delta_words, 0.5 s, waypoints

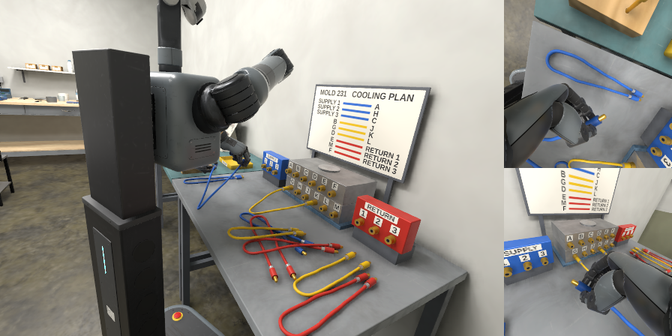R -24 304 1036, 21 88 42, 91 -1 -42, 10, tips 17 36 122, 25 63 124, 6 62 124, -14 42 57. L -155 355 1118, 96 29 -5, 29 -96 -3, 9, tips 16 -32 123, 24 -57 126, 6 -57 124, -13 -42 57. Base. Camera 1279, 2 30 95, 100 -8 0

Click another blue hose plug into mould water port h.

R right 58 up 15 near 40 tipaway 3 cw 16 tipleft 1 close 10t503526488i499484494m500488494r500501500 L right 39 up 86 away 50 tipaway 10 cw 4 tipright 3 close 9t505467485i498523490m500515492r500501501 B500500500
